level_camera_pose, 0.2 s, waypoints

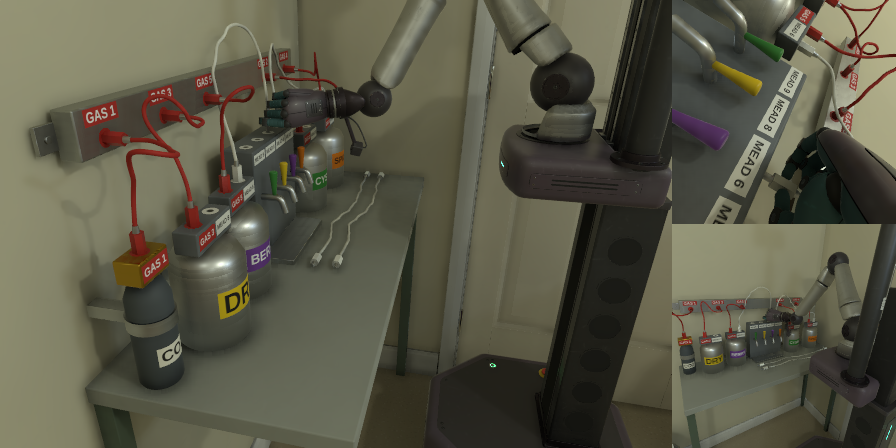R -152 238 1068, -86 16 48, -49 -5 -87, 4, tips 17 33 107, 18 59 109, 7 45 63, -10 43 56, -22 42 51. Base. Camera 508, 0 41 91, 100 0 0
R462560517414516548451495413004t500500500i500500500m500500500r500500500l500500500 B500500500

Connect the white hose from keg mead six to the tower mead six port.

R462561517414516548451495413000t501515491i504483489
